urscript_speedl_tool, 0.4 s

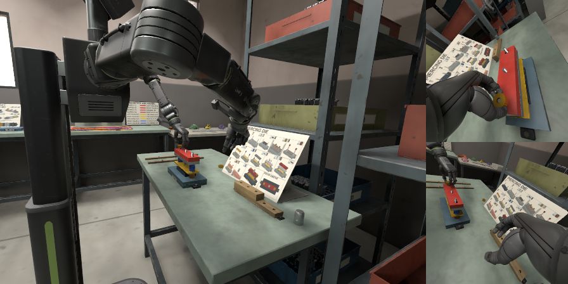R 57 141 689, -33 93 17, 44 0 90, 40, tips 12 13 105, 20 65 106, 5 66 106, -8 34 55, -17 33 50. L -166 216 1075, -1 100 0, -86 -1 50, 25, tips 13 -19 104, 20 -57 105, 4 -58 104, -8 -36 47, -18 -35 42. Base. Camera 372, 1 18 98, 100 -4 0

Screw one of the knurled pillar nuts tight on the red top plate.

speedl(in_tool([0.000, 0.000, 0.000, 0.00, 0.00, 0.00]), a=5) # right
rq_move(128) # right
set_thumb([0.000, 0.000, 0.000]) # right
set_index([0.000, 0.000, 0.000]) # right
set_middle([0.000, 0.000, 0.000]) # right
set_ring([0.000, 0.000, 0.000]) # right
set_little([0.000, 0.000, 0.000]) # right
speedl(in_tool([0.000, -0.002, 0.001, 0.00, -0.03, 1.82]), a=5) # left
rq_move(221) # left
set_thumb([0.000, 0.000, 0.000]) # left
set_index([0.000, 0.000, 0.000]) # left
set_middle([0.000, -0.004, 0.000]) # left
set_ring([0.000, 0.000, 0.000]) # left
set_little([0.000, 0.000, 0.000]) # left
set_base([0.000, 0.000, 0.000])
